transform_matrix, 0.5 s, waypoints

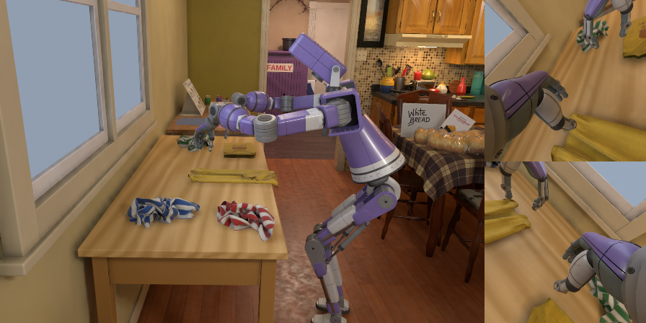R 675 -112 932, 3 0 -100, 85 53 3, 52, tips 15 13 124, 21 80 125, 4 80 125, -12 81 122. L 676 108 933, 4 0 -100, -85 53 -3, 52, tips 15 -13 125, 21 -80 125, 4 -80 125, -12 -81 122. Base. Camera 74 1874 1450, 22 -93 -30, -97 -24 2
right matrix: -0.532 0.846 0.034 0.675 0.846 0.533 0.001 -0.112 -0.018 0.029 -0.999 0.932; gripper: 0.052; thumb: 0.015 0.013 0.124; index: 0.021 0.080 0.125; middle: 0.004 0.080 0.125; ring: -0.012 0.081 0.122
left matrix: -0.530 -0.847 0.038 0.676 -0.848 0.530 0.000 0.108 -0.020 -0.032 -0.999 0.933; gripper: 0.052; thumb: 0.015 -0.013 0.125; index: 0.021 -0.080 0.125; middle: 0.004 -0.080 0.125; ring: -0.012 -0.081 0.122
base: 0.000 0.000 0.000

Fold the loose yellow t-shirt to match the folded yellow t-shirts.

right matrix: -0.532 0.846 0.035 0.675 0.847 0.532 0.000 -0.112 -0.019 0.029 -0.999 0.933; ring: -0.013 0.081 0.122
left matrix: -0.530 -0.847 0.038 0.676 -0.848 0.530 -0.001 0.108 -0.020 -0.033 -0.999 0.933; gripper: 0.051; thumb: 0.014 -0.013 0.125; ring: -0.012 -0.082 0.122
base: -0.018 -0.005 0.228
